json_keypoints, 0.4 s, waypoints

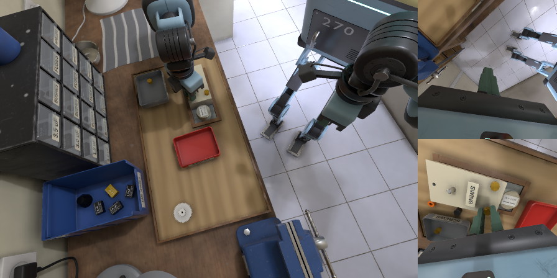R 502 -308 963, 1 0 -100, 16 99 0, 14. L 426 55 1085, 0 0 -100, -100 -4 0, 0. Base. Camera 720 6 1532, -22 -28 -93, -61 79 -9
{"right": {"points": [501.7, -307.9, 1082.6, 499.6, -324.8, 962.6, 505.2, -291.1, 962.6]}, "left": {"points": [425.1, 54.2, 1205.3, 415.6, 54.3, 1085.2, 435.6, 55.2, 1085.3]}, "base": [0.0, 0.0, 0.000]}

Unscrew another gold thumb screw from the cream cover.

{"right": {"points": [501.5, -307.1, 1082.6, 514.0, -318.6, 962.9, 493.2, -296.4, 962.4]}, "left": {"points": [425.3, 54.3, 1205.5, 415.7, 54.4, 1085.5, 435.9, 55.3, 1085.6]}, "base": [-0.1, -0.1, 0.000]}
